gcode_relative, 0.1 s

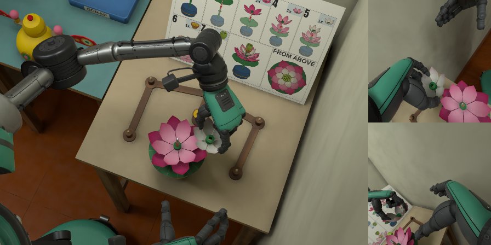R 439 64 298, 41 79 -45, 91 -36 18, 96, tips 15 -12 123, 21 106 124, 4 106 125, -13 107 122, -28 104 102. L 508 229 243, -22 -14 -97, -49 87 -2, 37, tips 15 -12 124, 15 -83 126, 6 -45 63, -10 -42 56, -22 -42 51. Base. Camera 378 -141 1343, 7 35 -93, 99 -17 1

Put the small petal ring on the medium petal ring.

T2 G91 G1 X-17.8 Y6.2 Z-1.8 A-0.1 B0.1 C0.2 S21.9
